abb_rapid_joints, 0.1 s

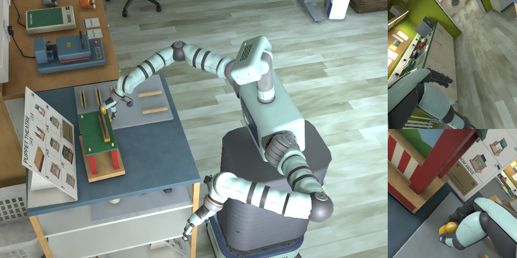R joints 76 71 -69 81 83 -56 52, 661 -348 41, 0 0 -100, 100 0 0, 14, tips 12 23 105, 18 49 106, 4 50 105. L joints 130 113 -109 127 -132 86 -137, 462 402 203, 0 0 -100, -91 -42 0, 81, tips 13 10 103, 18 -89 104, 3 -90 105. Torso joints 168. Base. Camera 721 1164 1525, -20 -66 -72, -96 27 3
T_ROB_R: MoveAbsJ [76.3,70.9,-68.7,81.4,82.8,-55.7,52.4], vmax, fine, tool0;
T_ROB_R: g_MoveTo 14.1;
T_ROB_R: Set_thumb [12.4,22.7,104.5];
T_ROB_R: Set_index [17.7,49.2,106.0];
T_ROB_R: Set_middle [3.6,49.7,105.4];
T_ROB_L: MoveAbsJ [130.3,112.9,-108.9,127.3,-132.1,86.0,-137.4], vmax, fine, tool0;
T_ROB_L: g_MoveTo 80.6;
T_ROB_L: Set_thumb [12.7,10.3,103.3];
T_ROB_L: Set_index [17.8,-89.0,104.3];
T_ROB_L: Set_middle [3.4,-89.5,105.2];
Set_torso [168.3];
Set_base [0.0,0.0,0.0];

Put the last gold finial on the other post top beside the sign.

T_ROB_R: MoveAbsJ [80.6,73.1,-67.2,83.1,88.4,-62.1,52.5], vmax, fine, tool0;
T_ROB_R: g_MoveTo 0.0;
T_ROB_R: Set_thumb [13.7,29.1,102.8];
T_ROB_R: Set_index [17.8,44.1,104.5];
T_ROB_R: Set_middle [3.6,49.6,105.4];
Set_base [-0.2,0.2,0.0];
